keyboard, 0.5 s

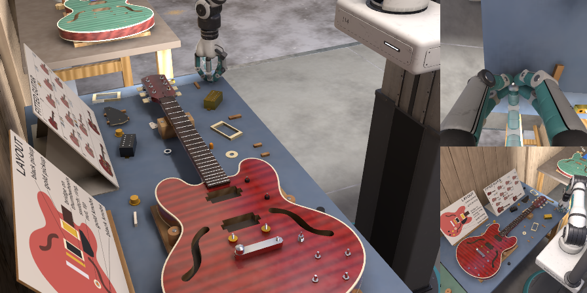R -54 788 1593, 0 100 0, -89 0 45, 13, tips 0 -15 146, 14 -5 146, 9 12 146, -8 12 146, -14 -4 146. Base. Camera 802, -2 56 83, 100 3 0

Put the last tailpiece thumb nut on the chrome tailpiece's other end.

> r20 s1 q1 x13
